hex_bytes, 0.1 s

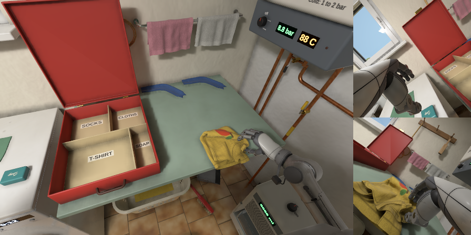R 300 600 418, -32 79 52, -41 -61 68, 36, tips 14 24 134, 25 77 135, 6 77 135, -11 77 131. L -553 396 224, -14 91 40, 29 42 -86, 70, tips 12 -8 134, 25 -94 136, 7 -94 136, -11 -94 132. Base. Head -12 46. Camera 648, 0 72 70, 100 0 0

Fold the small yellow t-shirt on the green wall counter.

8027E47DF7EF804803A6E8017F280080080080080280F80380080C800800800800800800800551800800800800800800800800800800800800800800800800800
